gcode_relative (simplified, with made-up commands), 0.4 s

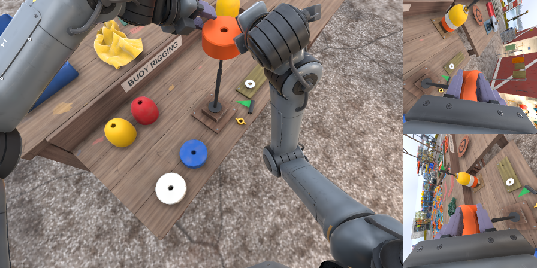R 573 -242 1118, 80 -25 -55, -60 -38 -70, 33. L 648 -154 1117, 37 -75 -55, -28 -66 70, 33. Base. Head -16 67. Camera 215 -16 1420, 37 -11 -92, -28 -96 0

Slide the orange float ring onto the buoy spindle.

T1 G91 G1 X-1.9 Y-1.3 Z-5.2 A0.0 B0.0 C0.0 S31.8
T2 G91 G1 X-1.2 Y-0.8 Z-4.0 A0.0 B0.0 C0.0 S31.6
